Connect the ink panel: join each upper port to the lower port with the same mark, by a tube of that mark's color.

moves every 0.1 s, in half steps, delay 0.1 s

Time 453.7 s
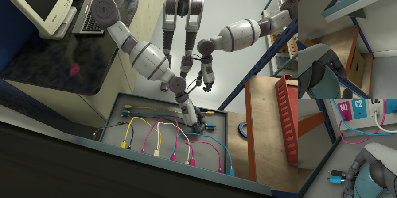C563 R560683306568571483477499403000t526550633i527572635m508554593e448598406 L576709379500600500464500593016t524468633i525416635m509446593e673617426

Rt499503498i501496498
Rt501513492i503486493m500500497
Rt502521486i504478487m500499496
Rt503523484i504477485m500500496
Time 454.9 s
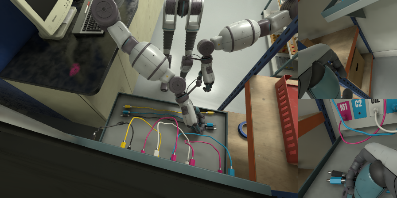C563 R560683306569571483477500403000t525553632i528570634m509555582e448598406 L576709379500600500464500593016t524468633i525416635m509446593e673617426

R498466501t503522485i504478486m500501498
R500474500t503519488i504482489m500501498
Rt502515491i503485491m500501497
Rt501512494i502488494
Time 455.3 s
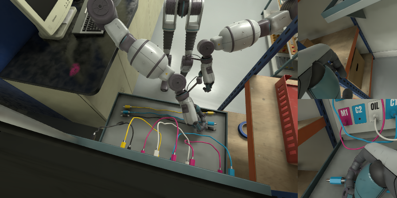C563 R559677306569571483476500403000t525553632i528569635m509556578e446594405 L576709379500600500464500593016t524468633i525416635m509446593e673616426

Rt501511494i502490495m500500499
Rm500499501
hold
Rm500500502
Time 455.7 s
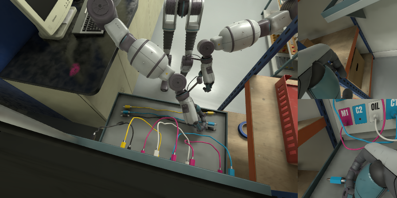C563 R559677306569571483476500403000t525552633i527570635m509556577e446594405 L576709379500600500464500593016t524468633i525416635m509446593e673616426

R499504504
Rm500500501
hold
hold
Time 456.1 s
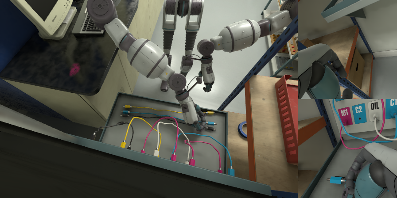C563 R559678306569571483476500403000t525552633i527570635m509556578e445595405 L576709379500600500464500593016t524468633i525416635m509446593e673617426

hold
R505490503502504499500
R509476504504512499500e500490494
R515454508506522498500t502512493i503488494e500484492
R520438513508530498500e504484491
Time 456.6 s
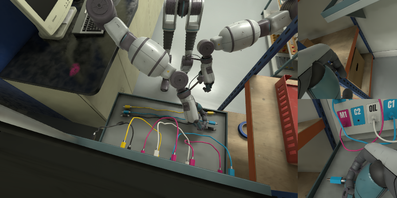C563 R560674306568571481471502404000t525552633i528570635m509556578e445594405 L576709379500600500464500593016t524468633i525416635m509446593e673617426

R524426512509534495500t502515491i502485492e507484488
R524424512511536493500t501518489i501483490e515486486
R522426511511538493500t502520487i502481488e520488484
R519422509511538493500t504523485i505478486e524486483
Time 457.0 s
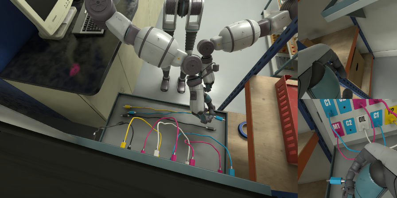C563 R565659309565570469449510415000t525553633i527569635m509556578e446591403 L576709379500600500464500593016t524468633i525416635m509446593e673617426

R519428507512536492500t505525483i506476484e528488482
R516434506511532493500e530490481
R514450505507526496500e525490485
R509466504505518496500
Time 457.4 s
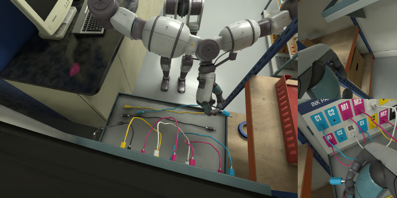C563 R568645310560569459431519430000t524553633i527569635m509556578e451588400 L576709379500600500464500593016t524468633i525416635m509446593e673617426

R505484503
Rt505525482i506476483
hold
hold
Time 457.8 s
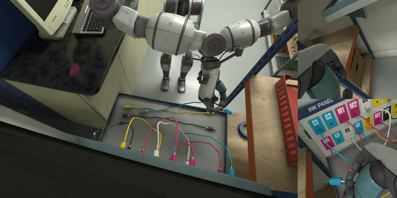C563 R568642311558569457427521435000t524553633i527569635m509556578e454588398 L576709379500600500464500593016t524468633i525416635m509446593e673617426

hold
hold
hold
hold
